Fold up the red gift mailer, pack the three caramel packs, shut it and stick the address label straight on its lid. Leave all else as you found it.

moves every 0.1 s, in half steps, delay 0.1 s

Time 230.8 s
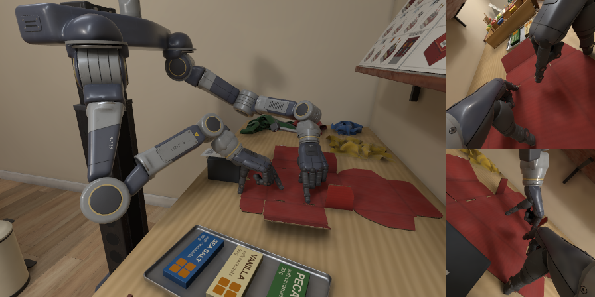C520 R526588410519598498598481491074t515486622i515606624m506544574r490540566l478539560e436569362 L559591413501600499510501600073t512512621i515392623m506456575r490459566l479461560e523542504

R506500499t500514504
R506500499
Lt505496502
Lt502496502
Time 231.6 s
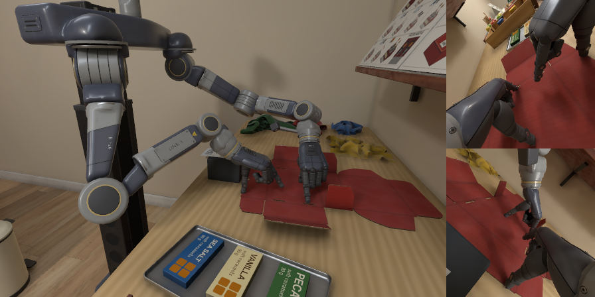C520 R526587410520598498597480491066t515494625i515606624m506544574r490540566l478539560e436569362 L559591413501600499510500600073t513512621i515392623m506456575r490459566l479461560e523542503

Rt500503501 Lt506496502
Rt500502501 Lt505496502
Rt500501500 Lt504496502
hold
Rt500499500 Lt505496501
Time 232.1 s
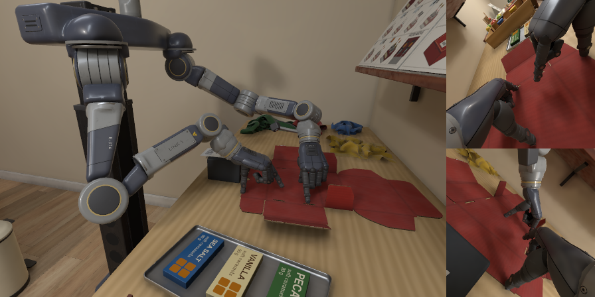C520 R526587410520598498597479491068t515492624i515606624m506544574r490540566l478539560e436569362 L559591413501600499510501600073t513512622i516392623m506456575r490459566l479461560e523542503

Lt501495501
Rt500499500 Lt506496501
Rt500499500 Li501500499
Rt500499499 Lt504496502
Rt500498499
Lt506496502
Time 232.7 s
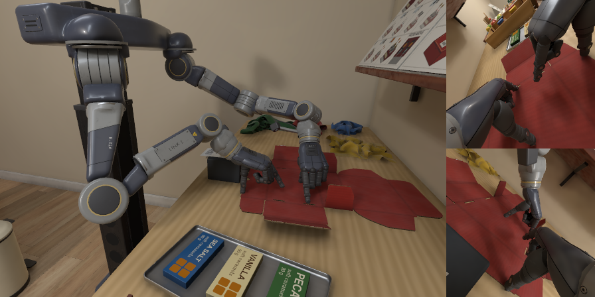C520 R526587410521598498597479491069t515490624i515606624m506544574r490540566l478539560e436569362 L559591413501600499510501600073t513513621i515392623m506456575r490459566l479461560e523542503

Rt500497499
Lt504496501
Lt506496501
Rt499497499 Lt505496501
hold
Rt499497498 Lt504496502
Lt505496501
